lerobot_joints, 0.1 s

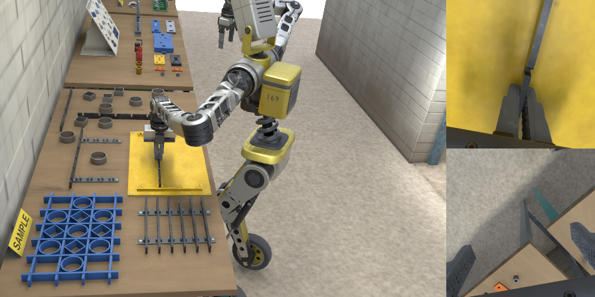R joints 7 113 16 119 -59 97 -147, 303 -354 262, 0 0 -100, 0 100 0, 110. L joints 113 96 -129 137 -104 81 -16, 262 342 24, 0 0 -100, -86 -51 0, 6. Torso joints 398. Base. Camera -454 1692 975, 28 -81 -51, -92 -38 10
{"right_j1.pos": 6.8, "right_j2.pos": 112.8, "right_j3.pos": 15.8, "right_j4.pos": 119.1, "right_j5.pos": -58.9, "right_j6.pos": 97.5, "right_j7.pos": -147.0, "right_grip.pos": 100, "left_j1.pos": 113.2, "left_j2.pos": 95.9, "left_j3.pos": -129.4, "left_j4.pos": 137.0, "left_j5.pos": -103.9, "left_j6.pos": 80.8, "left_j7.pos": -16.4, "left_grip.pos": 5, "t1.pos": 398.0, "forward.pos": 0.0, "left.pos": 0.0, "turn_left.pos": 0.0}

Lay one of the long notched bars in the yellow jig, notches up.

{"right_j1.pos": 6.8, "right_j2.pos": 112.8, "right_j3.pos": 15.8, "right_j4.pos": 119.1, "right_j5.pos": -58.9, "right_j6.pos": 97.5, "right_j7.pos": -147.0, "right_grip.pos": 100, "left_j1.pos": 113.1, "left_j2.pos": 95.9, "left_j3.pos": -129.4, "left_j4.pos": 137.0, "left_j5.pos": -103.9, "left_j6.pos": 80.8, "left_j7.pos": -16.4, "left_grip.pos": 16, "t1.pos": 398.1, "forward.pos": -0.3, "left.pos": 0.0, "turn_left.pos": 0.0}
